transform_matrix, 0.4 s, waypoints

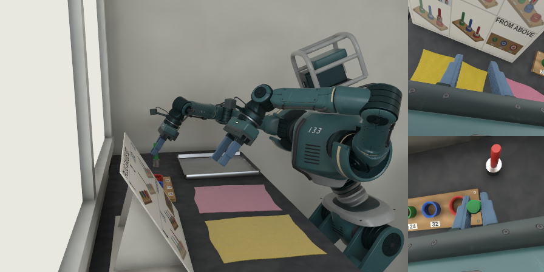R 583 -336 965, 55 -5 -84, -10 -99 -1, 17. L 513 201 1061, 64 0 -77, 0 -100 0, 46. Base. Camera 915 1256 1357, -31 -93 -20, -95 32 -1
right matrix: 0.831 -0.104 0.547 0.583 -0.091 -0.995 -0.051 -0.336 0.549 -0.007 -0.836 0.965; gripper: 0.017
left matrix: 0.766 -0.004 0.643 0.513 -0.003 -1.000 -0.003 0.201 0.643 0.000 -0.766 1.061; gripper: 0.046
base: 0.000 0.000 0.000

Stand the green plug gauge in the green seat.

right matrix: 0.832 0.107 0.544 0.589 0.085 -0.994 0.066 -0.181 0.548 -0.009 -0.837 0.962; gripper: 0.000
left matrix: 0.766 -0.004 0.643 0.513 -0.003 -1.000 -0.003 0.201 0.643 0.000 -0.766 1.060
